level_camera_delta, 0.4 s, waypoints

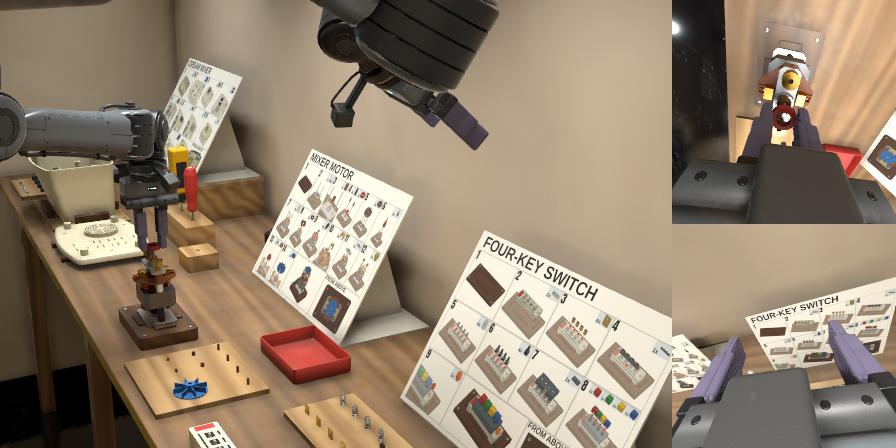R 153 243 1172, 66 65 37, 42 9 -90, 94. L -338 544 1576, 0 100 -1, 90 0 44, 26. Base. Camera 720, 0 31 95, 100 0 0

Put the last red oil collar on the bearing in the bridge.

R500500500 L499512501500500500490 B500500500
